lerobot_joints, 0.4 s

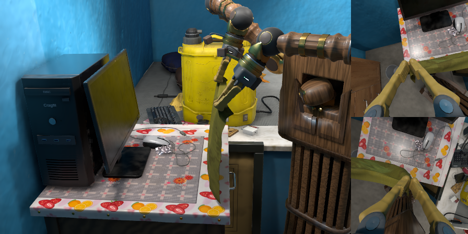R joints 158 50 53 133 -67 -88 112, 336 -261 305, 25 -24 -94, -70 -72 0, 1. L joints 115 16 85 94 89 61 -138, 516 -71 306, 45 -41 -79, -67 -74 0, 1. Torso joints 323. Camera 1169 595 645, -56 -74 -37, -79 61 -4
{"right_j1.pos": 158.3, "right_j2.pos": 50.5, "right_j3.pos": 52.8, "right_j4.pos": 133.5, "right_j5.pos": -67.2, "right_j6.pos": -87.7, "right_j7.pos": 111.9, "right_grip.pos": 1, "left_j1.pos": 115.2, "left_j2.pos": 15.9, "left_j3.pos": 85.1, "left_j4.pos": 94.3, "left_j5.pos": 89.2, "left_j6.pos": 60.5, "left_j7.pos": -138.1, "left_grip.pos": 1, "t1.pos": 323.2}

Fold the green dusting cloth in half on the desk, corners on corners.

{"right_j1.pos": 155.7, "right_j2.pos": 45.2, "right_j3.pos": 61.6, "right_j4.pos": 139.4, "right_j5.pos": -60.0, "right_j6.pos": -85.9, "right_j7.pos": 124.3, "right_grip.pos": 0, "left_j1.pos": 117.4, "left_j2.pos": 24.1, "left_j3.pos": 84.6, "left_j4.pos": 108.4, "left_j5.pos": 88.1, "left_j6.pos": 62.1, "left_j7.pos": -130.9, "left_grip.pos": 0, "t1.pos": 322.1}
